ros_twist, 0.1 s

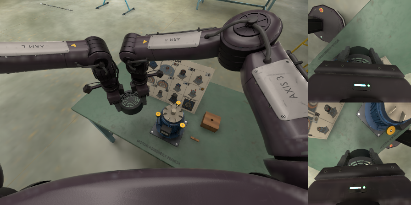R 505 45 985, 1 -1 -100, -96 -26 0, 60. L 472 164 985, 0 1 -100, 96 26 0, 61. Base. Camera 129 -1 1484, 57 -2 -82, -3 -100 0

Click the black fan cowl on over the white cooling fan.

right_twist: {linear: {x: -0.033, y: -0.106, z: 0.136}, angular: {x: 0.00, y: 0.00, z: 0.00}}
right_gripper: {position: 0.060}
left_twist: {linear: {x: -0.032, y: -0.106, z: 0.134}, angular: {x: 0.00, y: 0.00, z: 0.00}}
left_gripper: {position: 0.060}
cmd_vel: {linear: {x: 0.000, y: 0.000}, angular: {z: 0.00}}
